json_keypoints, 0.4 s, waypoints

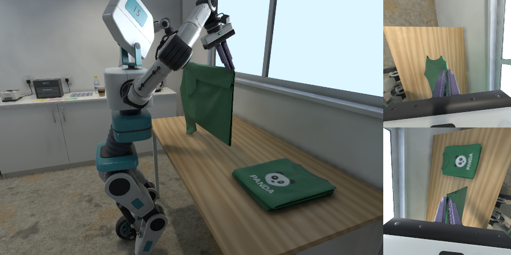R 447 -302 1262, 47 0 -88, -88 0 -47, 8. L 450 325 1264, 46 0 -89, 89 0 46, 7. Base. Camera -48 -1147 1338, 33 88 -34, 94 -35 0
{"right": {"points": [391.1, -302.2, 1368.6, 459.2, -302.4, 1268.8, 434.8, -302.4, 1256.0]}, "left": {"points": [394.9, 325.4, 1370.2, 462.0, 325.0, 1269.8, 438.0, 325.0, 1257.4]}, "base": [0.0, 0.0, 0.000]}

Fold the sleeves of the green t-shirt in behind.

{"right": {"points": [413.8, -302.8, 1358.7, 482.4, -303.2, 1259.2, 457.9, -303.1, 1246.2]}, "left": {"points": [417.6, 325.6, 1359.9, 485.6, 325.2, 1260.0, 460.7, 325.2, 1247.1]}, "base": [-0.2, 0.0, 0.000]}
